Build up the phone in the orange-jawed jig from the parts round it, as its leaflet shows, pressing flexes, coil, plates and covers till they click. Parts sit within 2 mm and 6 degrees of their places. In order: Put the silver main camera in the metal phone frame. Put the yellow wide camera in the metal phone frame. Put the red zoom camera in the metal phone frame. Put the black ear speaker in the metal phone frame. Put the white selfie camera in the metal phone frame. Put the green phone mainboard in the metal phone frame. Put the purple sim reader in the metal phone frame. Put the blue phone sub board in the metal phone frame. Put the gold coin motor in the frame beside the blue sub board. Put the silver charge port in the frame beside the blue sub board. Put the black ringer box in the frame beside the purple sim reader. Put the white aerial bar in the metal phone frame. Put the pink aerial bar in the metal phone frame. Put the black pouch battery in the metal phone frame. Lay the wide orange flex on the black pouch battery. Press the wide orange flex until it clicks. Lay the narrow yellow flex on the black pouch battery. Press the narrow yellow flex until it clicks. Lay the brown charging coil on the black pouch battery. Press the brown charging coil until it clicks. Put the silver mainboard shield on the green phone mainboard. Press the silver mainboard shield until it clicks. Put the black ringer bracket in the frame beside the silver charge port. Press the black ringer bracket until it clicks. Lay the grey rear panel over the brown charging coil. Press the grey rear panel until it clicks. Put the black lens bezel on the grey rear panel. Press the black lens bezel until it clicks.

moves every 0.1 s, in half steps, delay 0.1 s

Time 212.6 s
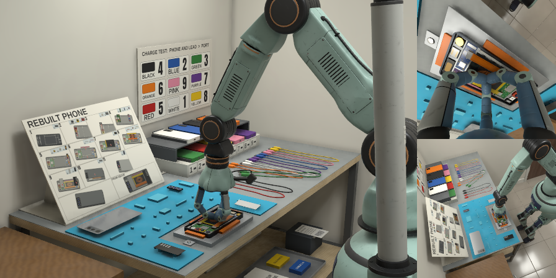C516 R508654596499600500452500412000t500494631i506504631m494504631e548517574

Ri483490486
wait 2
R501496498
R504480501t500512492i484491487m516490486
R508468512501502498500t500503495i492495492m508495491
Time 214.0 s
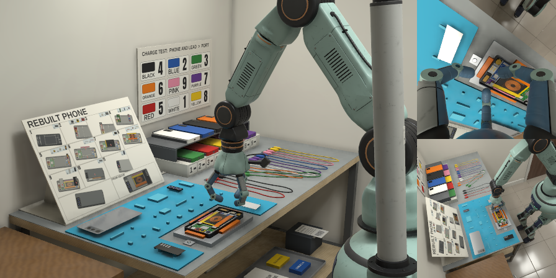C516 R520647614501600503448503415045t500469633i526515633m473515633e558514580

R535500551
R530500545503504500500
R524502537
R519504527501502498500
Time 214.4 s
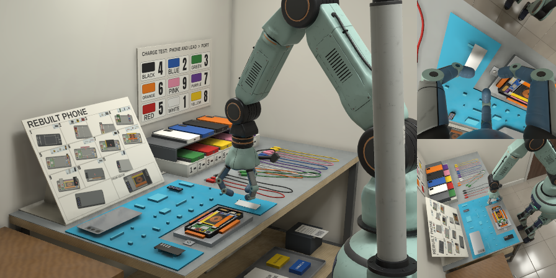C516 R527648624502600504446504416045t500469633i526515633m473515633e561515584

R513506519501502498500
hold
R502502501
R500500500
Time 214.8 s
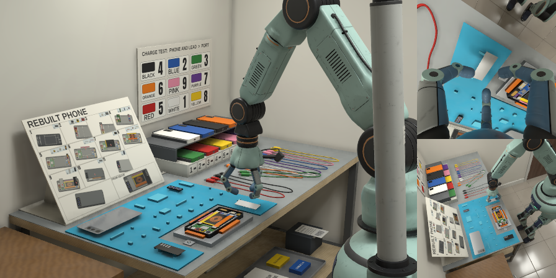C516 R530648628503600504445505417045t500469633i526515633m473515633e561515586

hold
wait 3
R500514500499500502500
R500528500495500503500
R499532502495500503500
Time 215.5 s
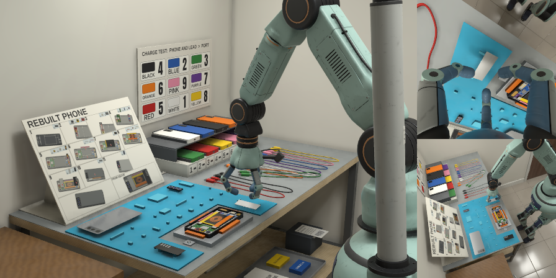C516 R530650628502600503445504417045t500469633i526515633m473515633e560517588

R499528502496500502500
R500522500497500503500
R500520500
R500516500
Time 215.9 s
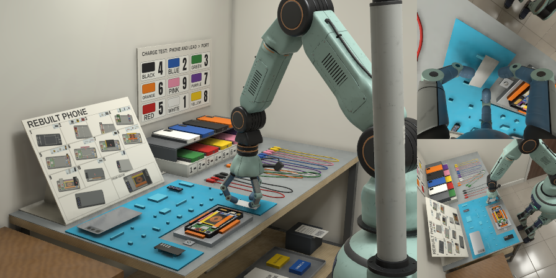C516 R529656628500600500445500417045t500469633i526515633m473515633e558521591

R500510500
R500506500
Rt500503500i495498500m505497500
R502500501
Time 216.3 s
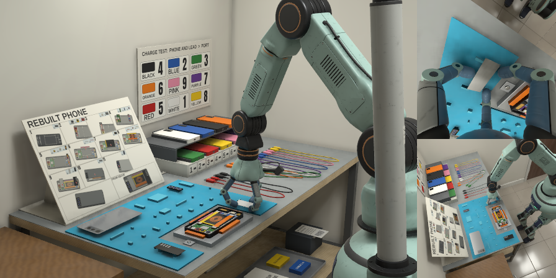C516 R529658628500600500445500417045t500469633i526515633m473515633e558521592

Rt500505500i496497500m505498500
R500500503t500502499i499499499m502499499
R500500503t500503499i498499499m502499499
hold
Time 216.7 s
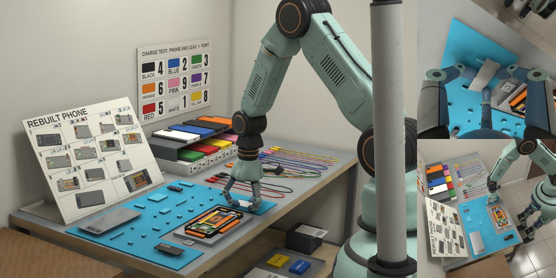C516 R529658628500600500445500417036t500473633i522513632m478513633e558521592

hold
Ri499498499
Rm501498499
Rt500501500i499499500
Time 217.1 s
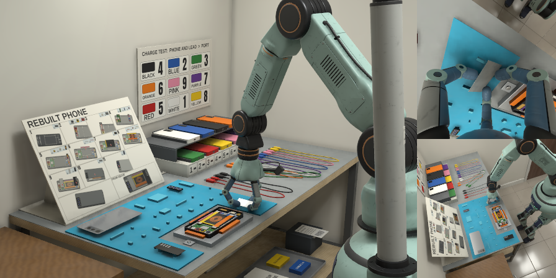C516 R529658628500600500445500417033t500475632i521512632m479512632e558521592

Rm501499500
Rt500501500
Rt500500501i501501501m499501501
R502498501t500502500i498499500m502499500
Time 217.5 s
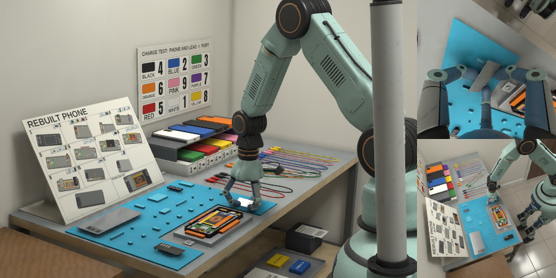C516 R529658628500600500445500417031t500476632i520512632m480511632e558521592

R500482500
R498466496497500500500m502499499
R487460475496498502500
R471464454495498503500
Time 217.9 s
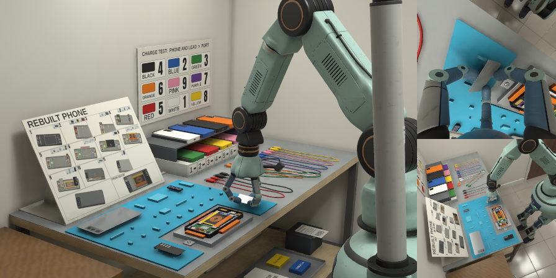C516 R529653628500600499445499416027t500477632i518511632m481511632e560518588

R457478434495500503500
R449492422492500503500i501500500m500500501
R446500416492500503500
R446500419490500505500
